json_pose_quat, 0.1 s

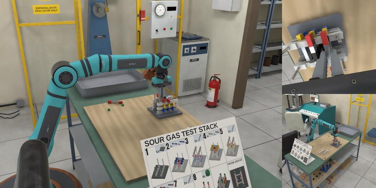R 597 553 126, 0 0 -100, -67 -74 0, 9. Base. Camera 1065 -829 758, -37 84 -39, 92 40 1
{"arm": {"position": [0.597, 0.553, 0.126], "rotation": [0.001, -0.934, 0.357, 0.002], "gripper": 0.009}, "base": [0.000, 0.000, 0.000]}

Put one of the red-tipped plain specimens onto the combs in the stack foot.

{"arm": {"position": [0.597, 0.553, 0.119], "gripper": 0.000}}
